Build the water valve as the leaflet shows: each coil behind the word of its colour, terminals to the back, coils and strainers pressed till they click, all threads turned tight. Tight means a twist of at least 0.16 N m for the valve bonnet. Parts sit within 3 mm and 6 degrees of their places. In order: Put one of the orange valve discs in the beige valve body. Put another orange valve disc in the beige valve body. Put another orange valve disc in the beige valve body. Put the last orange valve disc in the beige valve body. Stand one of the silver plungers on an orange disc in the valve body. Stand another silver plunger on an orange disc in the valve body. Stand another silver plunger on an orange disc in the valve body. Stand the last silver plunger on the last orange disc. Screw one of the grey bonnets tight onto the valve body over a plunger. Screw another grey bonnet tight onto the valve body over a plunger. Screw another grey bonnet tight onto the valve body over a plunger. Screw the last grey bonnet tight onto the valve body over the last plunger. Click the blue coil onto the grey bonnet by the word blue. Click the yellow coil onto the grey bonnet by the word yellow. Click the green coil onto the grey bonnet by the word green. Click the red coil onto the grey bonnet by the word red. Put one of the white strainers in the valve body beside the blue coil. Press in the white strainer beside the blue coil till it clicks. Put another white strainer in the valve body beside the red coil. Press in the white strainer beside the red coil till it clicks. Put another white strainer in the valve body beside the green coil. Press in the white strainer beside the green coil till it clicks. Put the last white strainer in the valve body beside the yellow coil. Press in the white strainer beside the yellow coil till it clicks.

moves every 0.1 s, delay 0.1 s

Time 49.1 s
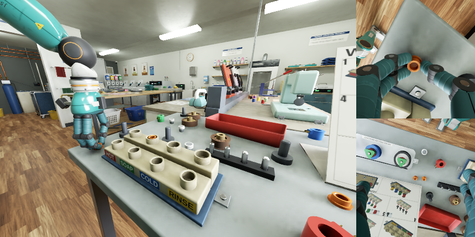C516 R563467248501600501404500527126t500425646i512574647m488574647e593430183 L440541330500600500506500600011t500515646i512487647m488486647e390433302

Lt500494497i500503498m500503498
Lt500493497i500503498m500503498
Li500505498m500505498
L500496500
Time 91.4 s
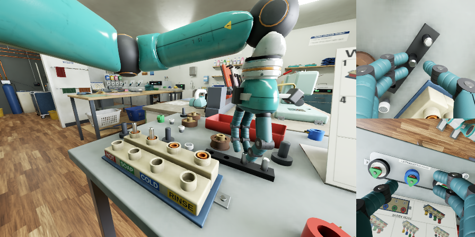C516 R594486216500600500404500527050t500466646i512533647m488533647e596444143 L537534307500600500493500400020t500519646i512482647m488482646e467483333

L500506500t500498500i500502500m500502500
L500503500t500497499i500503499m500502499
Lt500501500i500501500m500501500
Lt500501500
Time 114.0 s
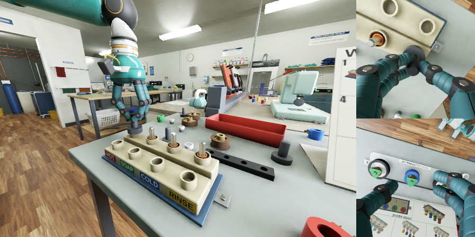C516 R594485216500600500404500527050t500466646i512533647m488533647e596444143 L468520329500600500404500527007t500512645i512488646m488487646e396447317

L500501502501552500500
L500501502501555500500
L500501502500556500500
L501501502500556500500
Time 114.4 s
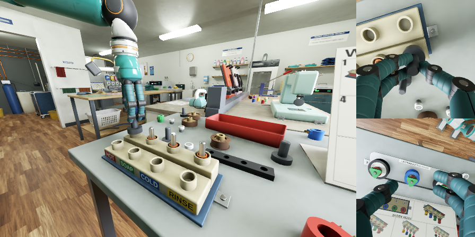C516 R594485216500600500404500527050t500466646i512533647m488533647e596444143 L468520330500600500448500586007t500511645i512488646m488487646e396447317

L501501501501555500500
L500501501501555500500
L500501501501555500500
L500501501501555500500
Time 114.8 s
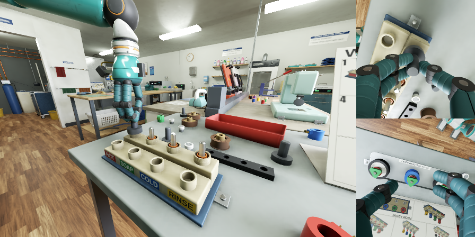C516 R594485216500600500404500527050t500466646i512533647m488533647e596444143 L469520330500600500528500596006t500512645i512488646m488487646e396448317

L500501500501555501500
L500501500500555501500
L500502500500555500500
L500501500501555500500
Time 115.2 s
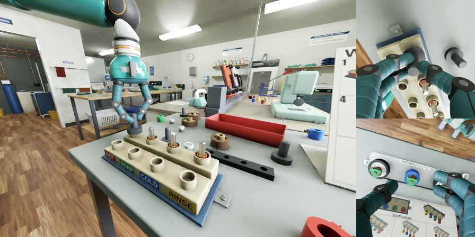C516 R594485216500600500404500527050t500466646i512533647m488533647e596444143 L469521329500600500589500545006t500512645i512489646m488487646e396449318

L499501500501555500500
L499502500500555500500
L499501500500555500500
L499501500501555500500
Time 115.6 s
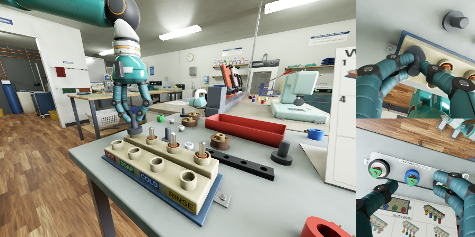C516 R594485216500600500404500527050t500466646i512533647m488533647e596444143 L469521329500600500594500465006t500512645i512490646m488488646e396449318

L498501500501555500500
L498501501500556500500
L498501501500555500500
L498501501501555500500
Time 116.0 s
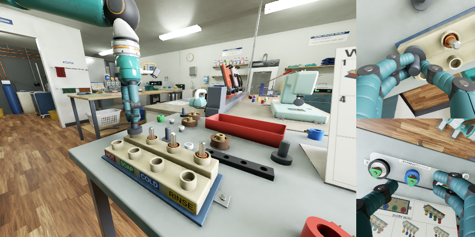C516 R594485216500600500404500527050t500466646i512533647m488533647e596444143 L469521328500600499538500408006t500513645i512490646m488488646e396449318

L498501501501555500500
L498501501500555500500
L498501502500555500500
L498501502501555500500t500486493i500507497
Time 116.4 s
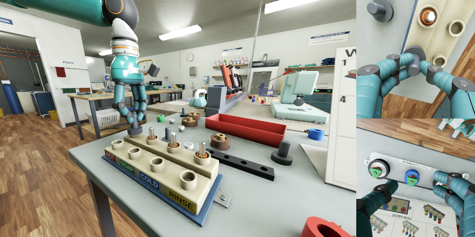C516 R594485216500600500404500527050t500466646i512533647m488533647e596444143 L469521328500600500468500405006t500513645i512489646m488488646e396448317

L498501502501553500500
L499501502500547500500
L499501502500538500500
L499501502500522500500
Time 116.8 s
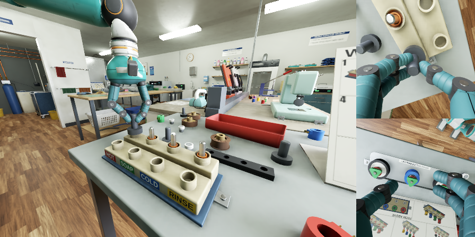C516 R594485216500600500404500527050t500466646i512533647m488533647e596444143 L468521328500600500411500455006t500512645i512489646m488488646e396448317

L500501502500508500500
hold
hold
Lt500490496i500507497m500507497
L501501502501498500500t500497499i500502499m500502499
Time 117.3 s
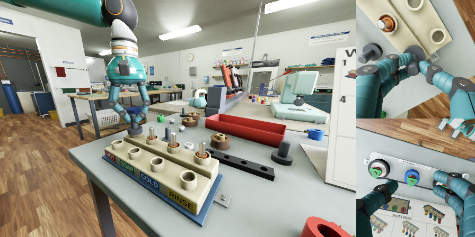C516 R594485216500600500404500527050t500466646i512533647m488533647e596444143 L468521329500600499403500474006t500512645i512488646m488488646e396448317

L501501502501492500500t500501500i500499500m500499500
L501501502500483500500t500502500i500498500m500498500
L501501502500469500500t500503499i500496500m500497500
L500500502500456500500m500497500
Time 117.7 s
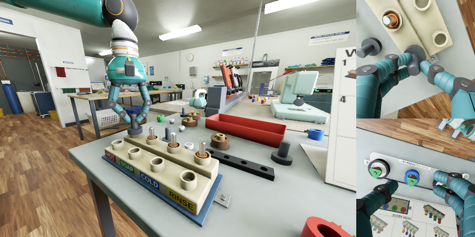C516 R594485216500600500404500527050t500466646i512533647m488533647e596444143 L468521329500600500407500463010t500514645i512487646m488486646e396448317

L500500500500449500500t500501500m500498500
L501500499500448500500
L501500499500447500500
L501500500500446500500
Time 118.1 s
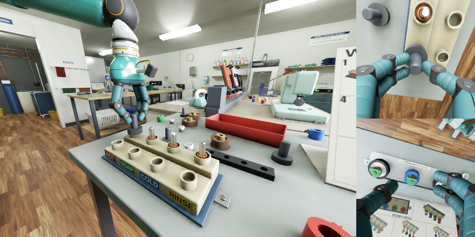C516 R594485216500600500404500527050t500466646i512533647m488533647e596444143 L469521329500600500463500407016t500517645i512484646m488484646e396448317

L501500500500447499500
L501500501500447499500t500499499
L500500501499446500500
L500500501499446500500t500498499
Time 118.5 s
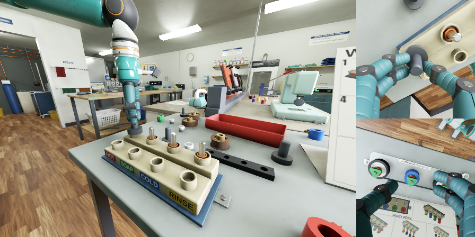C516 R594485216500600500404500527050t500466646i512533647m488533647e596444143 L469521329500600500531500405016t500517645i512484646m488484646e396448317

L501500500500447500500
L501500501500447500500
L500501501500447500500
L499501500499447500500
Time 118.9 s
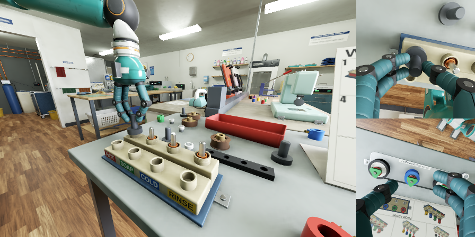C516 R594485216500600500404500527050t500466646i512533647m488533647e596444143 L469521329500600500594500465015t500517645i512484646m488484646e396449317

L499500500499446500500t500498499
L500500501500447500500
L500500501500447500500
L500500500500447500500t500499500
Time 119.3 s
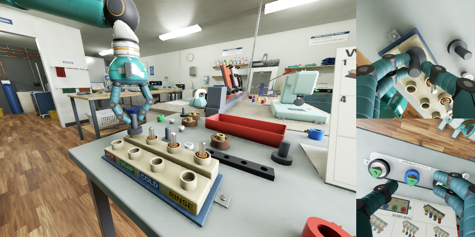C516 R594485216500600500404500527050t500466646i512533647m488533647e596444143 L469521329500600500590500543014t500516644i512484646m488484646e396449317

L499500500499447500500
L499500500499447500500
L500500500500447500500t500501500
L500500500500447500500
